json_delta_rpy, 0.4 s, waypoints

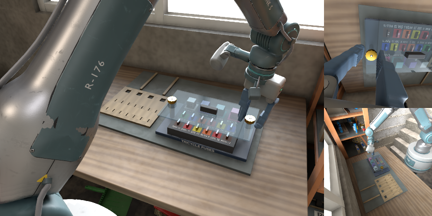R 571 -197 98, 3 11 -99, 22 97 11, 35. Base. Camera -29 -254 559, 71 37 -60, 44 -90 -4

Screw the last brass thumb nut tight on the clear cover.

{"arm": {"position": {"x": -12.8, "y": -3.4, "z": 0.2}, "rotation": {"roll": 0.0, "pitch": -0.1, "yaw": 50.4}}, "base": {"forward": 0.1, "left": -0.1, "turn_left": 0.0}}
